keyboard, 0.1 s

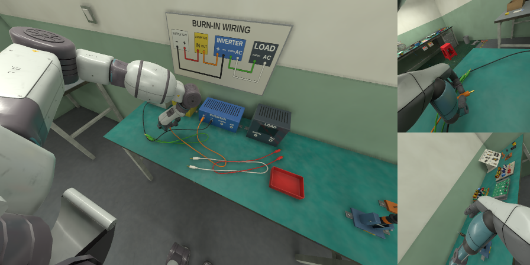R 590 320 -98, -2 19 98, 99 13 -1, 119, tips 21 -14 152, 30 130 154, 6 130 155. L -163 566 498, -8 98 16, 88 -1 47, 0, tips 24 -47 133, 27 -73 136, 9 -56 79. Base. Head 26 51. Camera 622, 0 77 63, 100 0 0

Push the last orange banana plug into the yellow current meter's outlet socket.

L> d3 r2 w5 e4
